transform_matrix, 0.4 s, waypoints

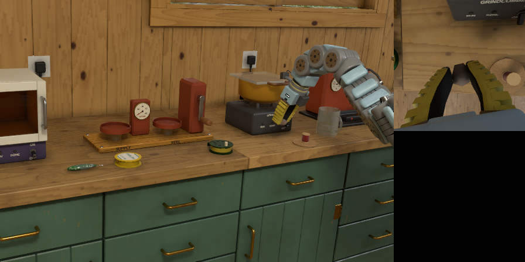R 810 -72 91, 40 10 -91, 25 -97 0, 24. Camera -519 1060 550, 82 -49 -29, -50 -86 6
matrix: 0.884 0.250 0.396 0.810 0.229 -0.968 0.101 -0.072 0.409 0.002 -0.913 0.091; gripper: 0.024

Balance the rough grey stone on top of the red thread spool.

matrix: 0.891 0.212 0.401 0.781 0.194 -0.977 0.085 -0.153 0.410 0.002 -0.912 0.088; gripper: 0.019
